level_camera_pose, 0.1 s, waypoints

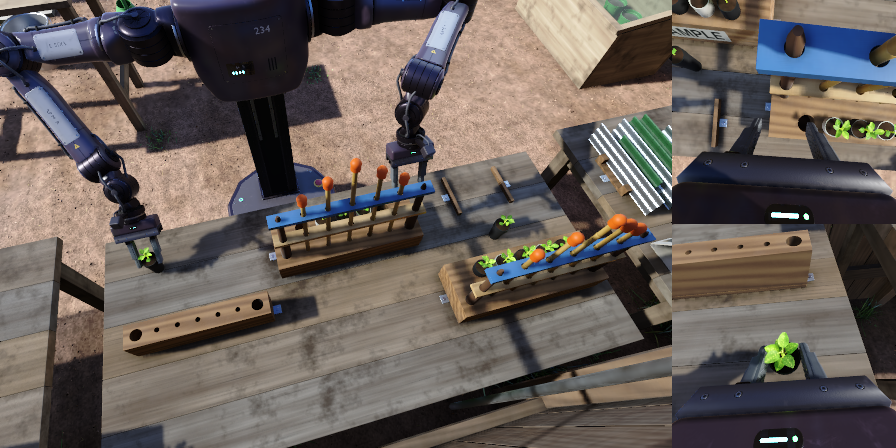R -502 975 407, 18 74 -65, -97 0 -26, 44. L 202 849 586, 9 94 -33, -97 0 -26, 63. Base. Camera 1780, 1 88 47, 100 -1 0
R374744352518574435403500474044 L551712397509594467403500474063 B500500500

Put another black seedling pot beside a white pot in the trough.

R374740352518574435403500474042 L550712397509594467403500475063
